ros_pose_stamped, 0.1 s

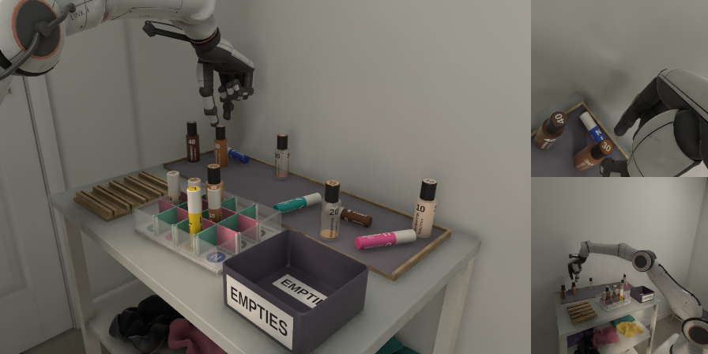R 826 288 941, 2 0 -100, 97 26 2, 21, tips 21 37 176, 21 96 178, 9 62 105, -14 57 94, -30 56 85. Base. Camera 115 -455 1200, 71 60 -38, 65 -76 1
pose: {position: {x: 0.8259, y: 0.2885, z: 0.9407}, orientation: {x: 0.609, y: 0.793, z: 0.004, w: 0.009}}
gripper: {position: 0.0206}
thumb: {thumb_x: 0.0213, thumb_y: 0.0369, thumb_z: 0.1763}
index: {index_x: 0.0212, index_y: 0.0959, index_z: 0.1780}
middle: {middle_x: 0.0093, middle_y: 0.0615, middle_z: 0.1049}
ring: {ring_x: -0.0140, ring_y: 0.0573, ring_z: 0.0937}
little: {little_x: -0.0303, little_y: 0.0555, little_z: 0.0847}
base: {forward: 0.0000, left: 0.0000, turn_left: 0.000}

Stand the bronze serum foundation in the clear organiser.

pose: {position: {x: 0.8264, y: 0.2932, z: 0.9273}, orientation: {x: 0.612, y: 0.791, z: 0.002, w: 0.004}}
thumb: {thumb_x: 0.0214, thumb_y: 0.0368, thumb_z: 0.1763}
index: {index_x: 0.0209, index_y: 0.0957, index_z: 0.1780}
middle: {middle_x: 0.0092, middle_y: 0.0617, middle_z: 0.1052}
ring: {ring_x: -0.0139, ring_y: 0.0573, ring_z: 0.0940}
little: {little_x: -0.0300, little_y: 0.0556, little_z: 0.0848}
base: {forward: -0.0001, left: 0.0000, turn_left: 0.000}
